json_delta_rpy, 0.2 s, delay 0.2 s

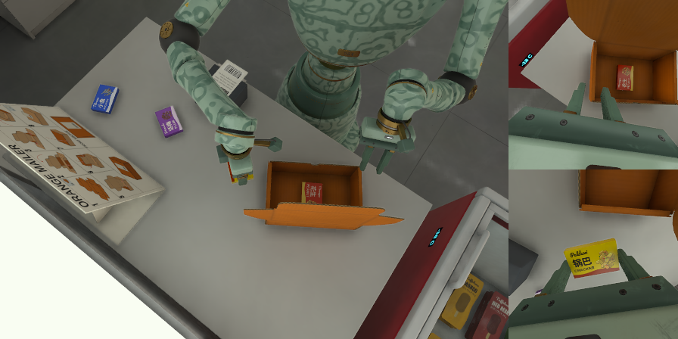R 504 -257 114, 0 -1 -100, 94 35 0, 83. L 478 67 146, 50 -5 -86, -8 -100 1, 30. Base. Camera 795 -188 970, -31 -3 -95, -13 99 1

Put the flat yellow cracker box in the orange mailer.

{"right": {"position": {"x": 12.3, "y": 46.3, "z": 0.9}, "rotation": {"roll": 0.2, "pitch": 0.4, "yaw": -5.2}, "grip": 0.74}}
